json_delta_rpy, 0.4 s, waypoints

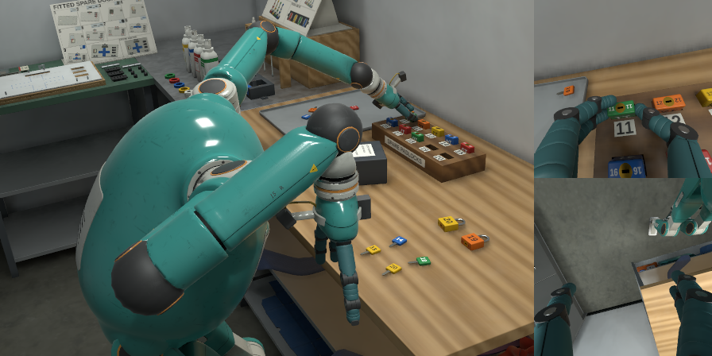R 202 -464 254, 0 0 -100, 0 100 0, 126, tips 0 -75 146, 12 74 147, -12 74 147. L 674 554 73, 72 22 -66, 12 -97 -20, 27, tips 0 23 145, 12 -17 145, -12 -26 147. Base. Camera 25 -1228 818, 10 89 -45, 99 -15 -8

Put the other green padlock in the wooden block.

{"right": {"position": {"x": -0.1, "y": -0.1, "z": 0.0}}, "left": {"position": {"x": 0.1, "y": -0.7, "z": -4.9}, "rotation": {"roll": -0.1, "pitch": -0.2, "yaw": 0.0}, "grip": 0.10, "thumb": {"thumb_x": 0.0, "thumb_y": -5.9, "thumb_z": -1.8}, "index": {"index_x": 0.0, "index_y": -0.5, "index_z": 0.0}, "middle": {"middle_x": 0.0, "middle_y": 10.3, "middle_z": -2.5}}}
